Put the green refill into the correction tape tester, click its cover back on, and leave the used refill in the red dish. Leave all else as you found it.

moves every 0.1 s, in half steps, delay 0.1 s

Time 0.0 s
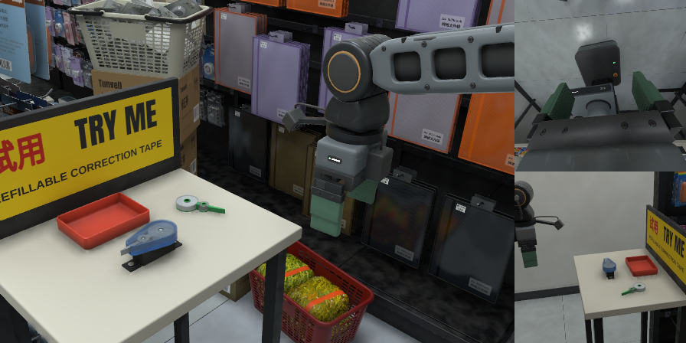C527 R531590403500600499558500582094e587524341

hold
B504500495
B516500482
B530499464
R498502504 B542498449
B551497439
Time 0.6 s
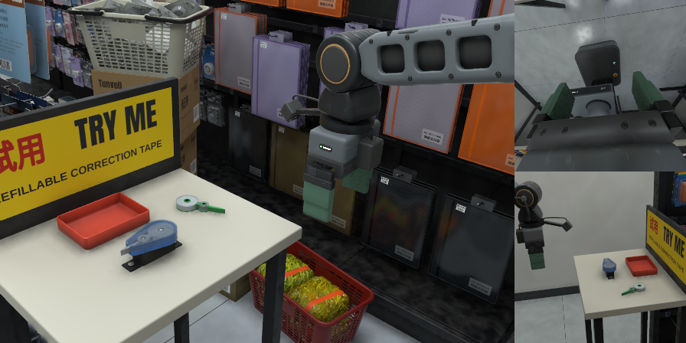C527 R529589413500600499564500577094e582524346

B554497437
B554497437
B549497443
B541498454
B528499471
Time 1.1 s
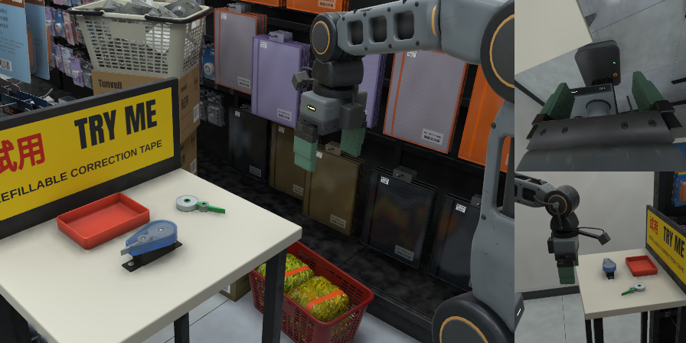C527 R531590448500600499580501560094e566524370

B513500487
R500498496
hold
hold
hold
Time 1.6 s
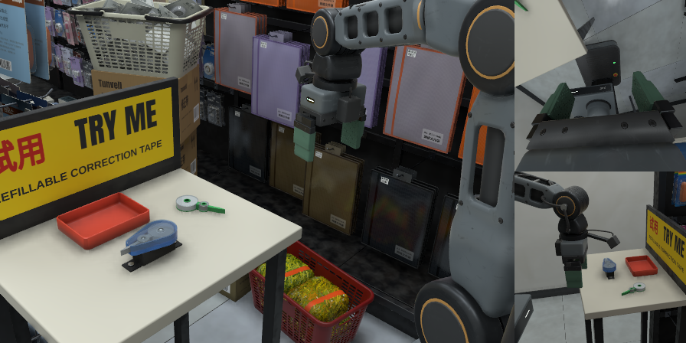C527 R531589454500600499582501557094e563524377

hold
R485504495500510500500
R471506489500520500495
R458510482500528500500
R450512479500536500491
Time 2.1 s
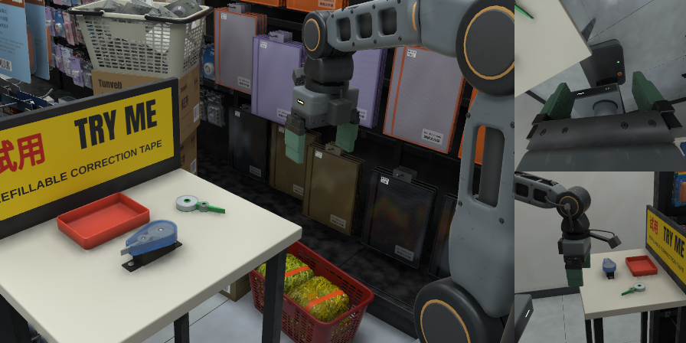C527 R527590452500600499588500548094e563524377

R446514479500538500500
R446512479500538502497
R446512479500538502500
R446512479500536502496
R446512479500538502500
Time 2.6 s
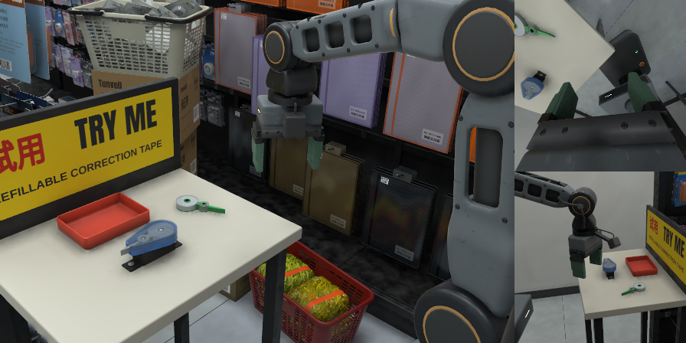C527 R512594446500600500599500513078e560525378

R446512479500538500497
R446512479500536500500
R446514479500538502497
R446512477500538502500
R446512479500538502496
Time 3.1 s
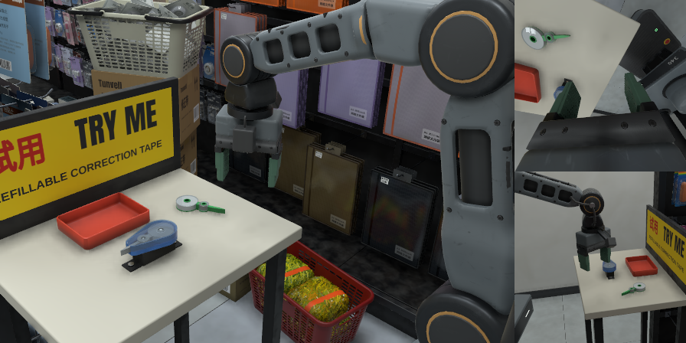C527 R497598440500600500597500477072e555526381

R446512479500538502500
R446514479498538500500
R446512479498536500500
R444514477500536502500
R435522474500530502500
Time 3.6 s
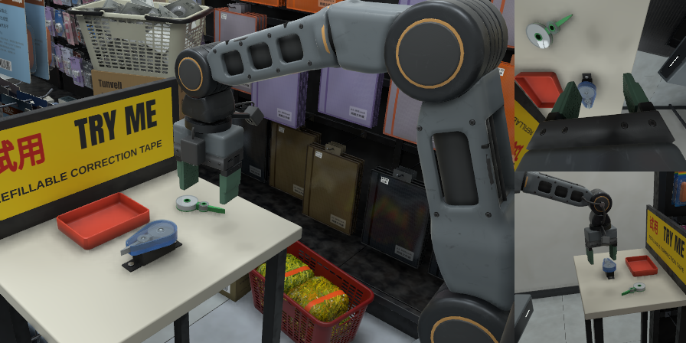C527 R481601434500600500583499444068e547528384

R427528471500522500497
R439528476500512500497
R460518484500504502497
R481508494500500502497
hold
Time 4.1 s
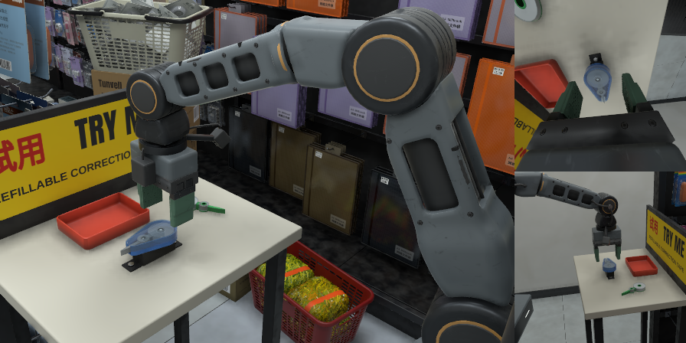C527 R466607428500600500574500432065e536532387

hold
hold
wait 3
R494512499
R488526497500498500500
R492530499
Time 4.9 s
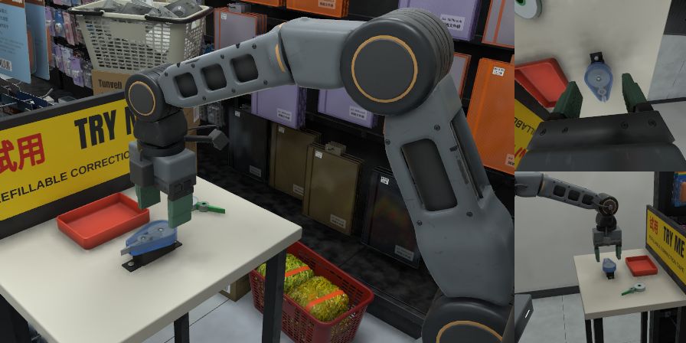C527 R466608428500600500574500433065e535533387

R498528500
R500526500
R498522500
hold
R502502500
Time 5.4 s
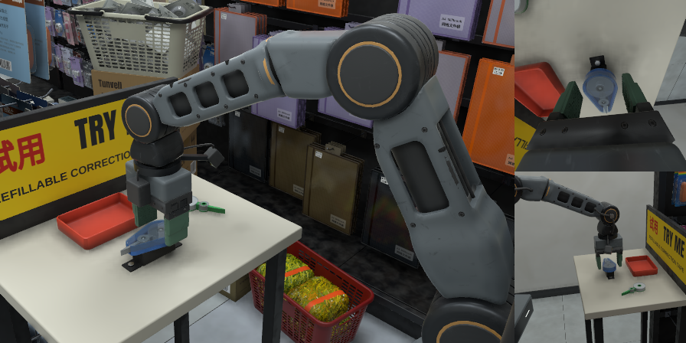C527 R464616428500600500574500433065e532534388

R502500500500500500475
R500500500
hold
hold
hold
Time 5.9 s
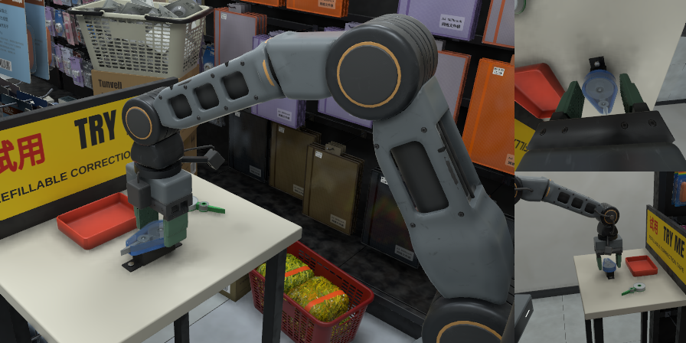C527 R464616428500600500574500433054e532534388

hold
hold
hold
R502488500
R502476500
R502466498
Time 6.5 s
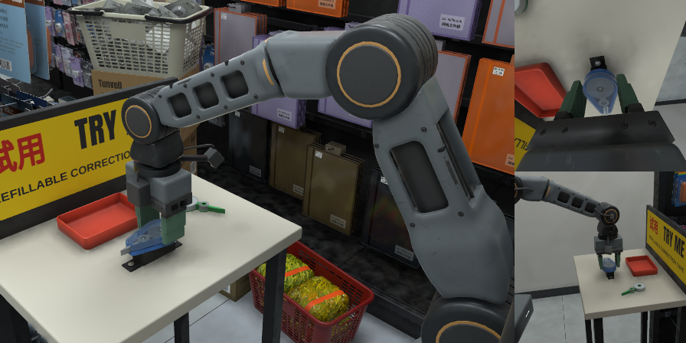C527 R464615428500600500574500433051e533534388

R500468500
R498480500
hold
R500500500
hold
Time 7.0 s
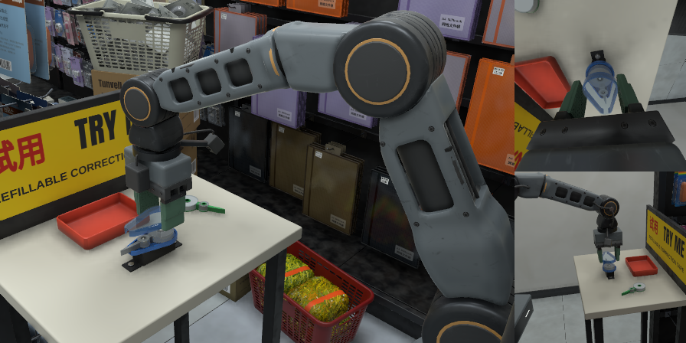C527 R464609428500600500574500433051e534533387

R504500502
R522500504
R545502510
R570502513
R584508516
R576522515
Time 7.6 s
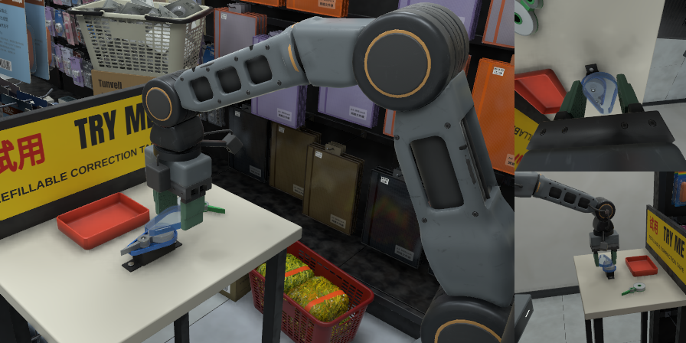C527 R474610430500600500575500433051e541530386

R555540511
R529552505
R508554501
R500542500
R498526500500500500510
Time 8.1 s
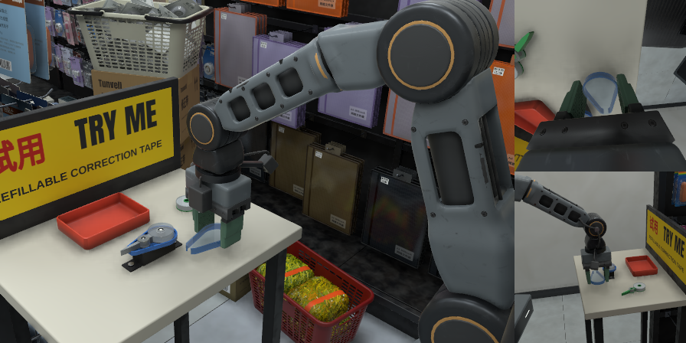C527 R487621432500600500574500433051e544529386

R500512500
hold
hold
hold
hold
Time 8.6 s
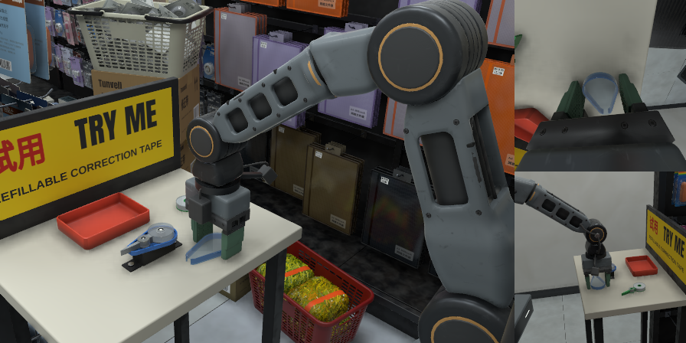C527 R486625432500600500574500433061e543530387

hold
hold
R500478500
R498454500
R494434499
R482426498500500500497
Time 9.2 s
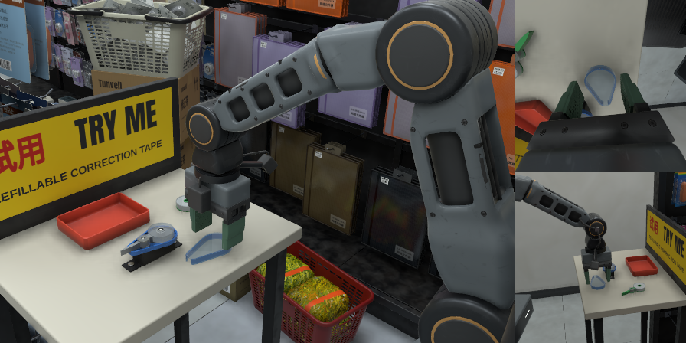C527 R486618432500600500574500433061e545529386

R453450491
R422482485
R412500484
R420506486
R451522491
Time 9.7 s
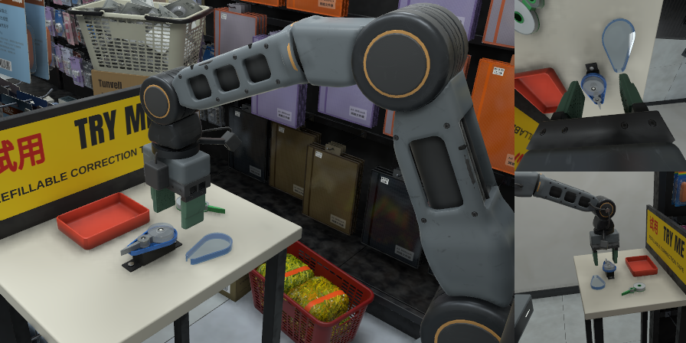C527 R469609429501600500574499433058e539531386

R478536496
R494534499
R500524500
R500512500
hold
